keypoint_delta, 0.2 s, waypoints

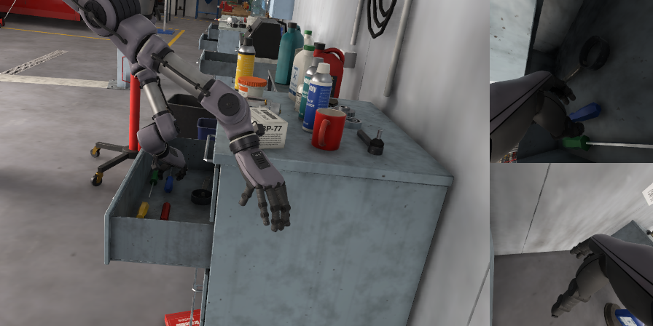R 91 455 884, 0 100 0, 72 0 -69, 96, tips 15 -12 123, 26 105 124, 5 106 125, -16 106 122, -40 102 103. L -194 682 1521, -23 87 44, -90 -3 -43, 48, tips 15 -16 124, 23 -78 126, 5 -78 125, -11 -40 67, -27 -37 60. Base. Camera 739, 4 37 93, 99 -11 0

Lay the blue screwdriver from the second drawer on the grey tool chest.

R500500500 L500500500495500498503500502t500500500i501500500m500500500r500500500l500500500 B500500500
